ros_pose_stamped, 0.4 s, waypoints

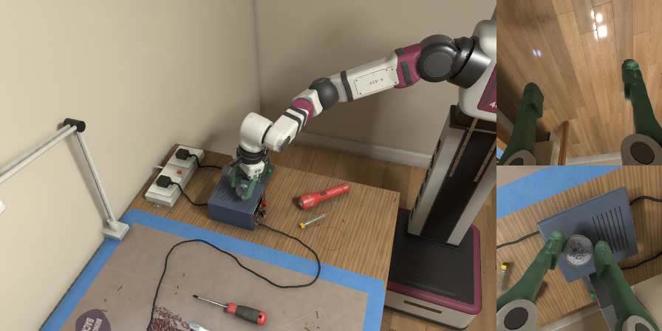R 397 -633 889, 16 -21 -96, -59 -81 8, 36. L 562 211 873, 0 0 -100, 0 100 0, 100. Camera 1013 -307 1703, -62 -30 -72, -36 93 -8
right_pose: {position: {x: 0.3970, y: -0.6332, z: 0.8892}, orientation: {x: 0.944, y: -0.301, z: 0.109, w: 0.076}}
right_gripper: {position: 0.0363}
left_pose: {position: {x: 0.5616, y: 0.2111, z: 0.8732}, orientation: {x: 0.001, y: 1.000, z: 0.000, w: 0.000}}
left_gripper: {position: 0.1000}

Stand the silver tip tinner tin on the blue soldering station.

right_pose: {position: {x: 0.3865, y: -0.6477, z: 0.8649}, orientation: {x: 0.939, y: -0.316, z: 0.113, w: 0.082}}
right_gripper: {position: 0.0544}
left_pose: {position: {x: 0.5619, y: 0.2122, z: 0.8725}, orientation: {x: 0.000, y: 1.000, z: 0.000, w: 0.000}}
